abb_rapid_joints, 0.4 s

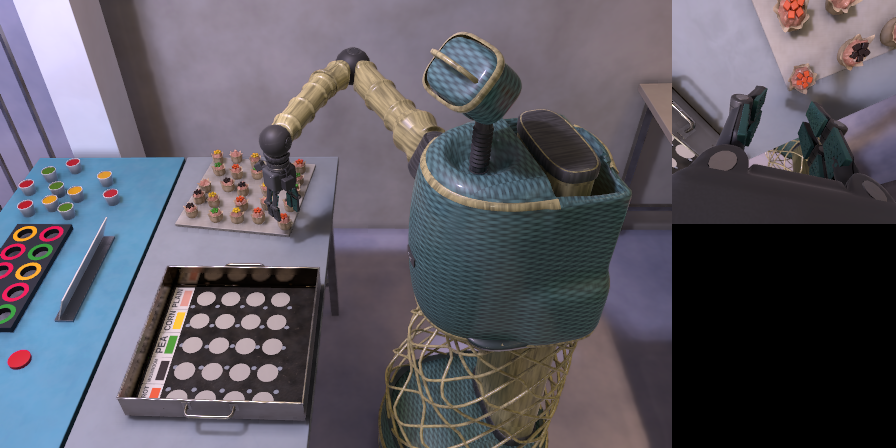R joints 116 79 71 137 98 90 -62, 489 -337 123, 1 1 -100, -87 -49 -1, 54. Torso joints 546. Base. Camera 530 1080 1261, -10 -75 -65, -98 18 -5
MoveAbsJ [115.7,78.6,70.9,136.9,97.8,89.8,-61.6], vmax, fine, tool0;
g_MoveTo 53.9;
Set_torso [546.1];
Set_base [0.0,0.0,0.0];

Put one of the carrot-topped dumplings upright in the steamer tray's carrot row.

MoveAbsJ [114.6,82.4,68.8,135.4,94.0,89.4,-66.2], vmax, fine, tool0;
